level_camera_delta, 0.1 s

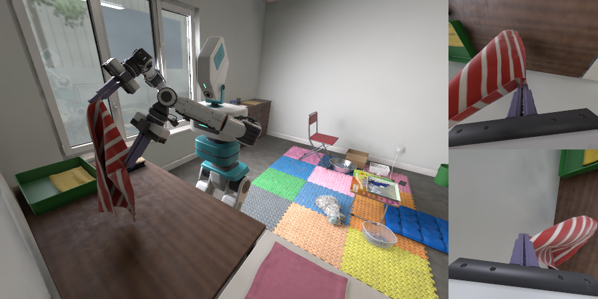R -465 137 684, -50 57 -65, 42 82 40, 2. L -315 317 565, -51 81 -30, 81 33 -49, 3. Base. Camera 1478, 1 41 91, 100 -3 0

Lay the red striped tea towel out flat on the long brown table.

R500496498500500500502 L502498501501499501517 B500500500
